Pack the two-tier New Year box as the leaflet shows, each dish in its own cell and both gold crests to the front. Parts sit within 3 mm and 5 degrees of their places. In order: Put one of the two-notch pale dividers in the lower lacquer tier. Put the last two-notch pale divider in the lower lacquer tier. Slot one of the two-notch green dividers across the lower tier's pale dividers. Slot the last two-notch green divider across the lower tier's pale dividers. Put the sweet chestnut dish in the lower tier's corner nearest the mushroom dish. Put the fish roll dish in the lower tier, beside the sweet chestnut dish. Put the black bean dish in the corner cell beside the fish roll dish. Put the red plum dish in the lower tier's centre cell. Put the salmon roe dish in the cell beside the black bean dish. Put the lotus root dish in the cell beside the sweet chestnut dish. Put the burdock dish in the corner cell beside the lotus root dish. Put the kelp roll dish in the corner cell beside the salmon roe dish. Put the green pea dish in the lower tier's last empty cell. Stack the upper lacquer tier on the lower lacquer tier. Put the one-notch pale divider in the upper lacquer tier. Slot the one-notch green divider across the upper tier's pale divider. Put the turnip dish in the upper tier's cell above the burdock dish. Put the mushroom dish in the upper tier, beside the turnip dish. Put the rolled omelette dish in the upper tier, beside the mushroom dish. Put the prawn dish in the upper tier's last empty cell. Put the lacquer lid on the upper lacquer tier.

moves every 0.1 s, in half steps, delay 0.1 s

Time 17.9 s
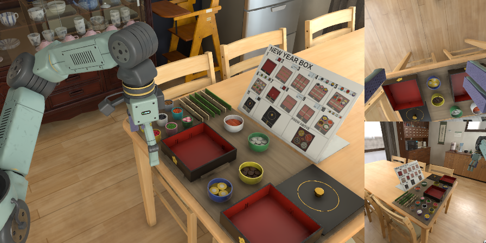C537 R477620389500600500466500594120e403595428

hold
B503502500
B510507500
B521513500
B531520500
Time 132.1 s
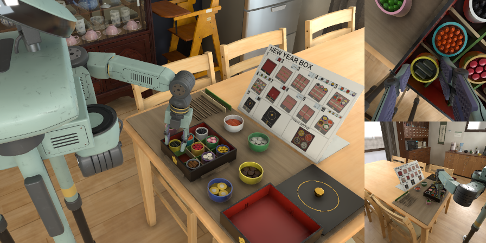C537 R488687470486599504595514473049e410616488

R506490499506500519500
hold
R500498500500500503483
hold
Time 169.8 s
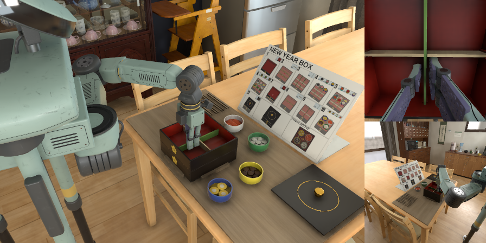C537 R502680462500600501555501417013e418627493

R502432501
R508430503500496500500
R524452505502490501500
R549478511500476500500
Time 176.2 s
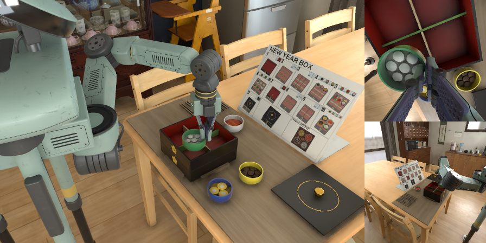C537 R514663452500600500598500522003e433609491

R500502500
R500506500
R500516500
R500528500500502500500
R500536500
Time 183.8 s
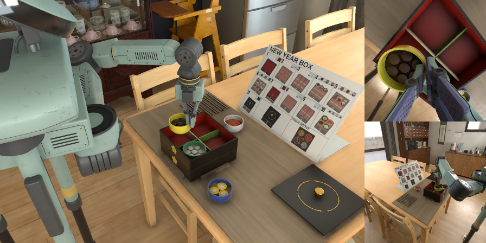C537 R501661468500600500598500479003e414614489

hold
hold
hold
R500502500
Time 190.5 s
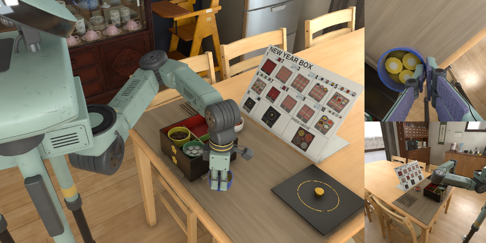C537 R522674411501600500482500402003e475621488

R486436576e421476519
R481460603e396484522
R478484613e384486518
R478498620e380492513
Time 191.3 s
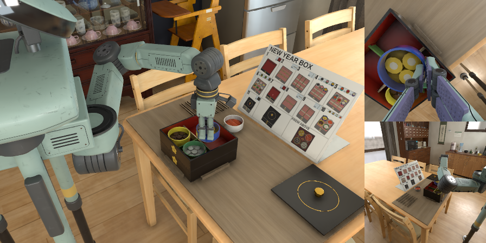C537 R513660455500600499482499402003e431616493

R481500593e448502493
R487504565e463486490
R493504540e477480490
R497510518e489490494
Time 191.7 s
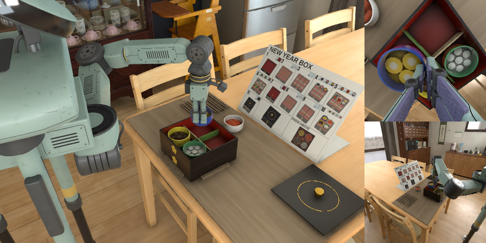C537 R510661472500600499482499402003e422615491

R499512504
R500510500
hold
hold
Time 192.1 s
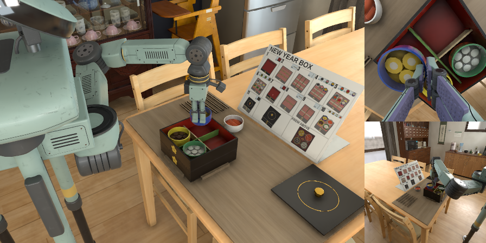C537 R510663474500600500482500402003e422615491

hold
R501502498
R501506498
R503516500
R503528500
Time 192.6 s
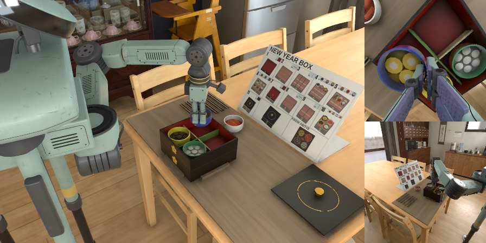C537 R510664473500600500482500402003e422615491

R503536500
R500538500
R500536500
R500532500
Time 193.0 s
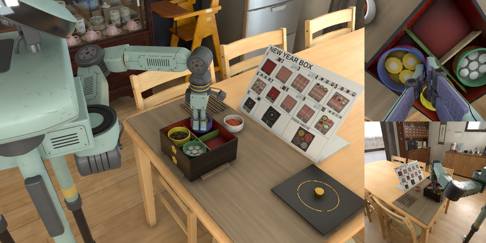C537 R510672473500600500482500402003e422619492

R500520500
R499510502
hold
R500500500
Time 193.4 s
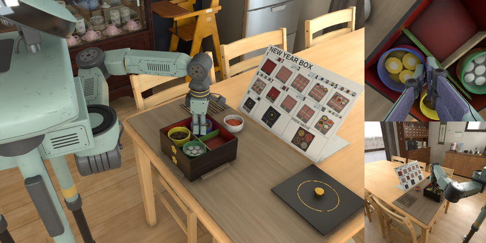C537 R510676474500600500482500402003e422621493

hold
hold
R500500500500500500510
R500500500500500500506
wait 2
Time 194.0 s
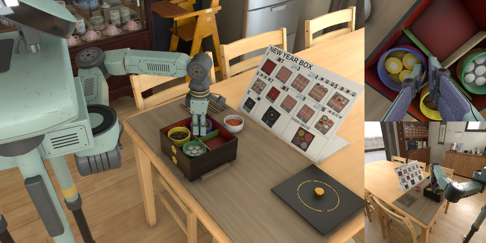C537 R510676474500600500482500402012e422621493

R498494499
R498482499
R500464500500500500509
R503446502500502500500
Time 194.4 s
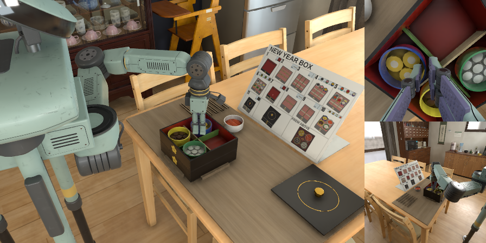C537 R510673473500600500482500402012e422620493

R509450512500514500500
R518470523500532500500
R530490540500554500500
R544498555500574500500
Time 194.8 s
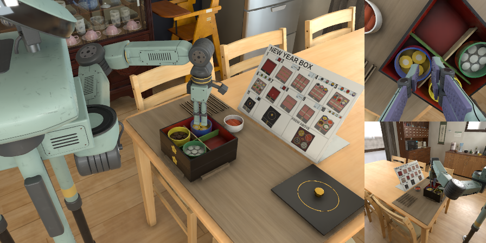C537 R514665478501600500460500408021e425618493

R551502565500588500500e545500506
R556502569502596501500e549494504
R558500573503600500500e555506506
R556500572501598498500e555516506
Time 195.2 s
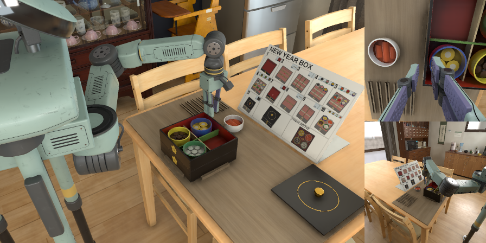C537 R524665491500600499416499446021e433619494

R553500569501592498500e551490498
R548500563501584498500e548488496
R537500547504564498500
R525504531503542500500
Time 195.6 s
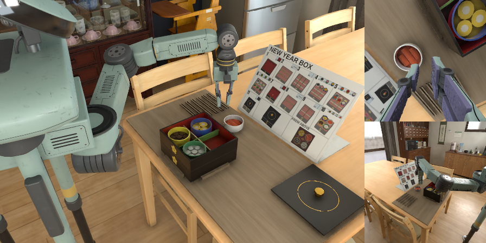C537 R535665505500600499401500511021e447620494

R512508517503524500500
R505514506
R502514501
hold
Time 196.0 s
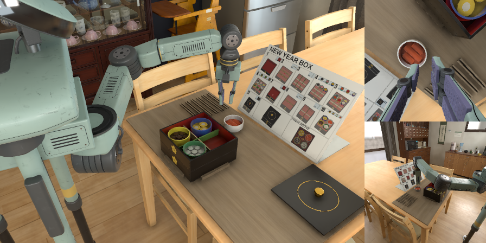C537 R537667507500600500402500522021e449621494

hold
hold
R500504500
R500512500
R497532500
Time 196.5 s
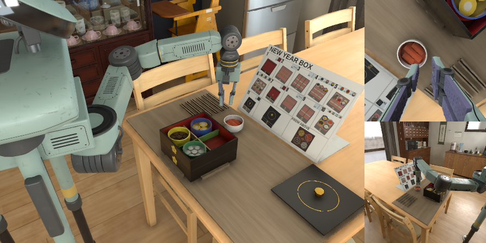C537 R537667507500600500402500521021e449621494

R497550500
R497564500
R497570500
R497566500
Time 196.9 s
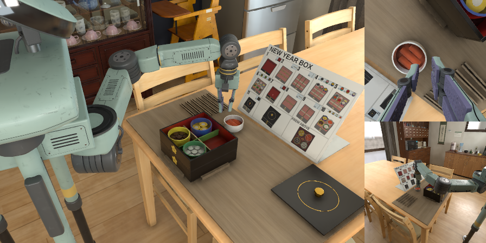C537 R536679508500600500402500521021e447628496

R500556500
R500538500
R500520500500500500479
hold
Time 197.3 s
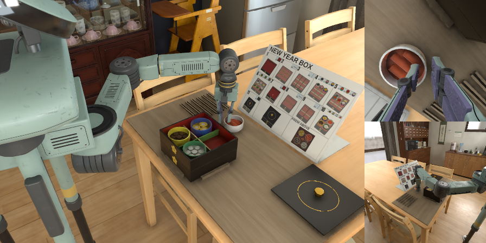C537 R536689507500600500402500521021e447631496

R500504500
hold
hold
hold
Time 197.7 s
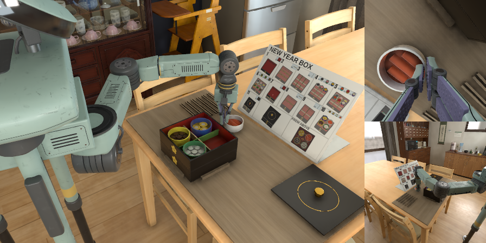C537 R536690508500600500402500521004e447632496

R500490500
R500476500
R500448500
R500422500
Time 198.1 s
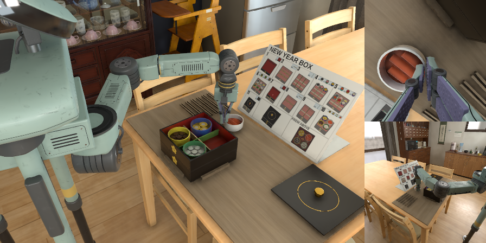C537 R536688508499600500402499521003e447631496

R496408492
R492406481
R481418461
R471430439
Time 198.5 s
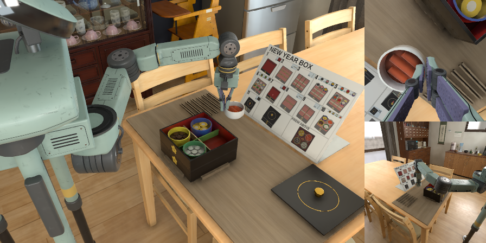C537 R535670506500600500402500521003e446622495

R459458415
R452482400
R450496393
R450500393
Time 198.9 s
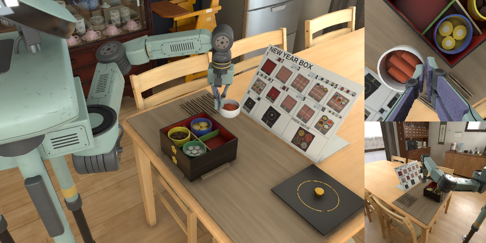C537 R527660489500600501402500521003e439616494

R452500400
R461500419
R473504443
R485506466
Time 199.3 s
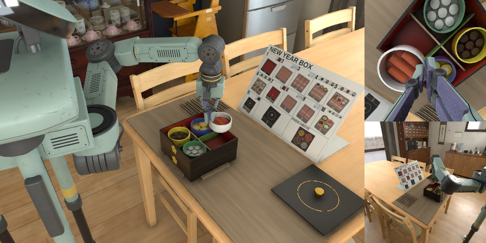C537 R518660469500600501402500521003e432614493

R494510485
R499514494
R501510498
R500504500
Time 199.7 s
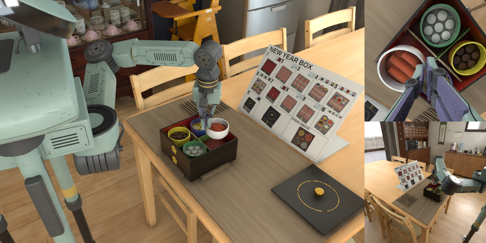C537 R516662465499600500402499521003e431615493

hold
hold
R500502500
R500506500
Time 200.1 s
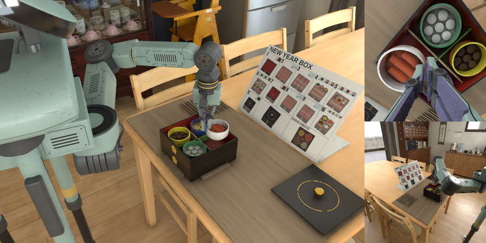C537 R516663465499600500402499521003e431615493

R500518500
R501528498
R501534498
R500536500
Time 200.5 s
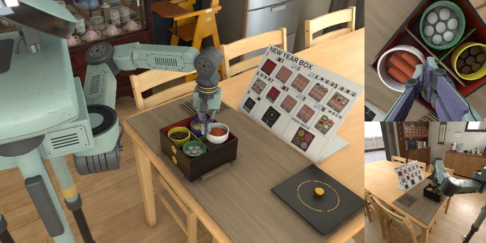C537 R516669465499600500402499521003e431618494

R500536500
R500532500
R500520500
R500510500
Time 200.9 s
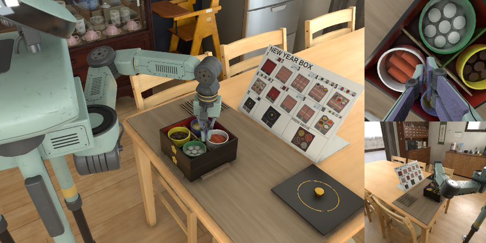C537 R516675465499600500402499521003e431621494

hold
R500500500
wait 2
R500500500500500500510
R500500500500500500506
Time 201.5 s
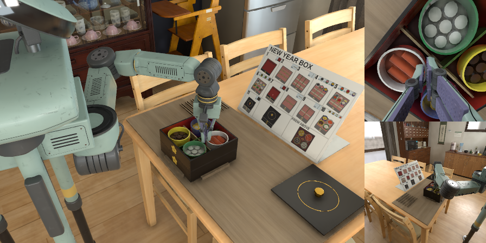C537 R516676465500600500402500521003e431621494

hold
hold
R500494500
R500482500
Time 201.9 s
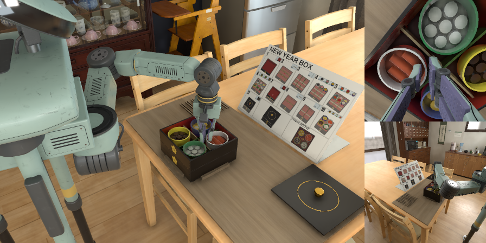C537 R516676465500600500402500521012e431621494

R500464500500500500534
R503446500
R517448490
R536470479
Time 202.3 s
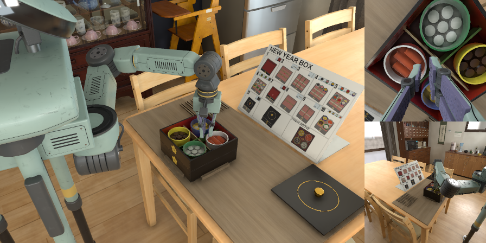C537 R516669465500600500402500521016e431618494

R561492465
R585498453
R599500444
R608500438
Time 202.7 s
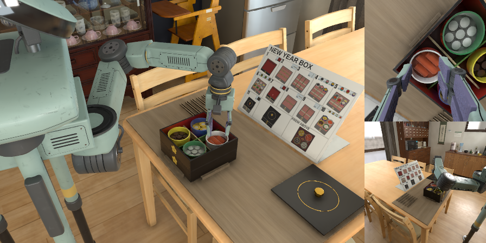C537 R528665458499600500402499521046e445614493

R609500437
R613500435
R612500436
R611500438
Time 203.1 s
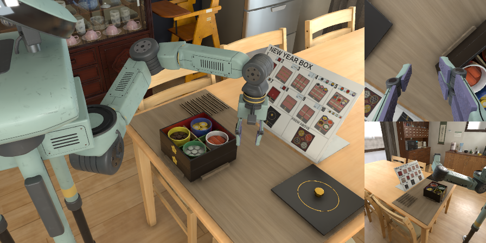C537 R551665445499600500402499521046e472612487

R612502436
R612502436
R611504438
R610508440501500496500
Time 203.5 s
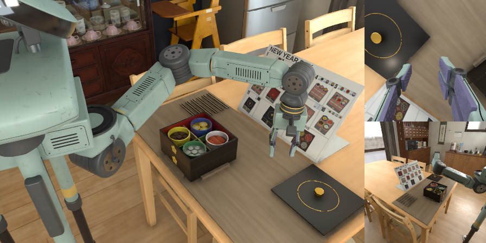C537 R574665431499600500402499521046e496613473

R603524442
R590546450
R563564465
R540570480
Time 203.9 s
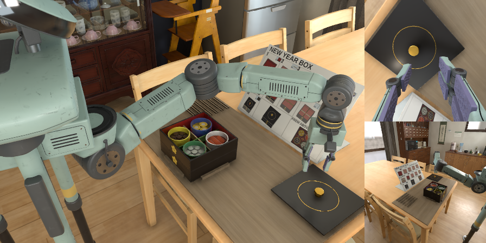C537 R595670419499600500402499521046e513617455

R520560493
R507538500
R502518501
hold
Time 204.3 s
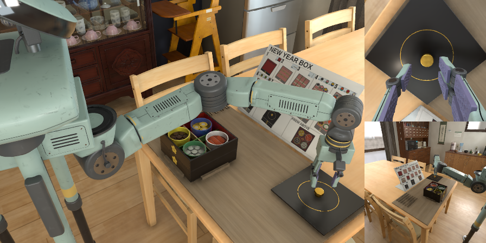C537 R601681416500600500402500521046e518624451

hold
hold
R500504500
R500510500
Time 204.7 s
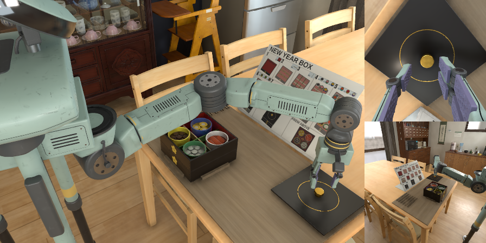C537 R601682416500600500402500521046e517624452

R496522499
R492532497
R494540498
R498538499
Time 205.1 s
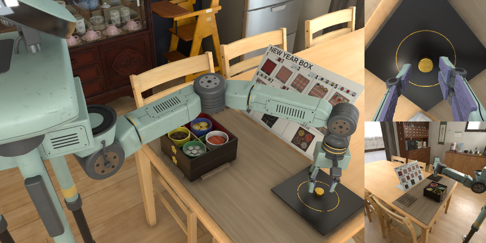C537 R600687416501600500402500521046e517626453

R500528500
R500514500500500500460
R500506500500500500460
R500504500500500500460
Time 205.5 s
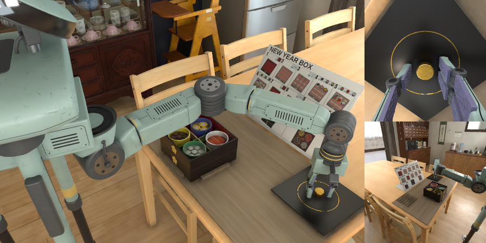C537 R600692416500600500402500521044e517629453

R500502500500500500460
R500500500500500500466
hold
hold
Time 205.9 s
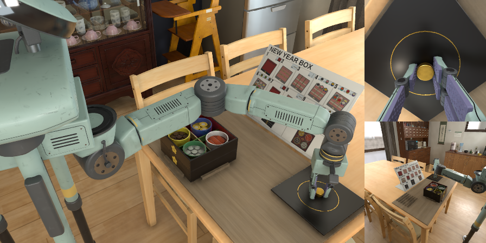C537 R600693416500600500402500521026e517629453

hold
hold
R500488500
R500472500
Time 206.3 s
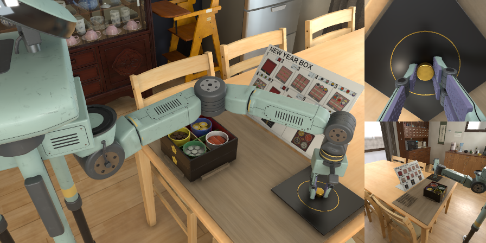C537 R600692416500600500402500521026e517629453

R500442500
R500418500
R500406497
R498406499
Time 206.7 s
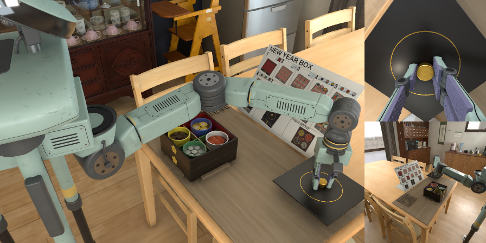C537 R600677416500600500402500521026e517621452

R489414504
R476428515
R451454529
R427480541
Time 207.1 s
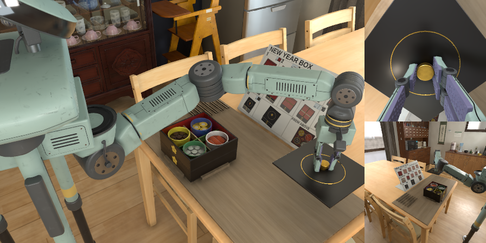C537 R596663418501600500402501521026e515615452

R407496551
R395498557
R390498560
R393500560
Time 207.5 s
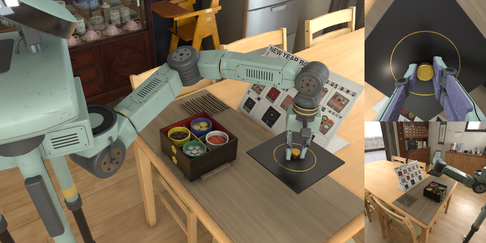C537 R576662429502600500402502521026e499612469

R392502562
R390500560
R390498560
R391500559
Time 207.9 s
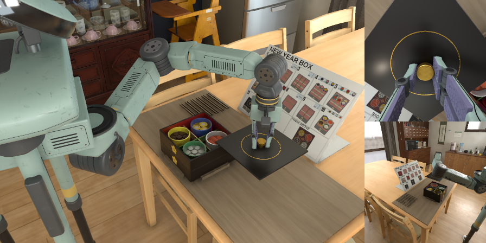C537 R554662441501600500402501521026e477611484

R390502560
R393500557
R391500559
R390500560e372514512
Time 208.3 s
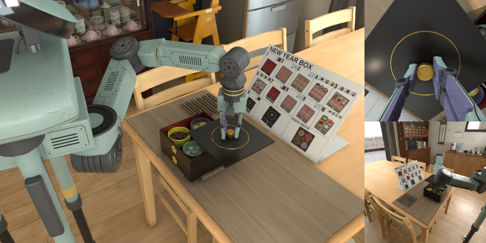C537 R531662454501600500402501521026e453612492

R402500554e383514503
R415500547
R439502535
R464506521
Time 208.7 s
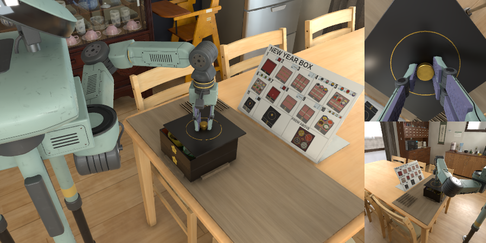C537 R511662465501600500402501521026e428616493

R487512508
R495516504
R500510500
hold
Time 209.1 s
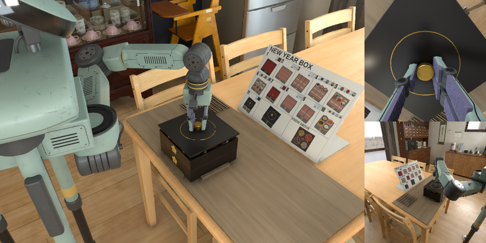C537 R508665466500600500402500521026e423618492

hold
hold
R498502499
R497506500
R499510502
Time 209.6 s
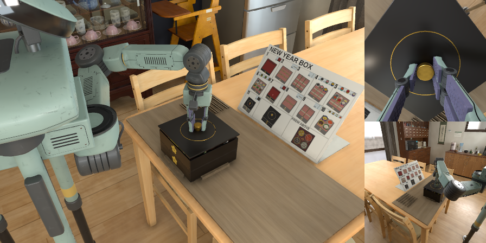C537 R508665466500600500402500521026e423619492

R500510500
R500510500
R500510500
R500508500
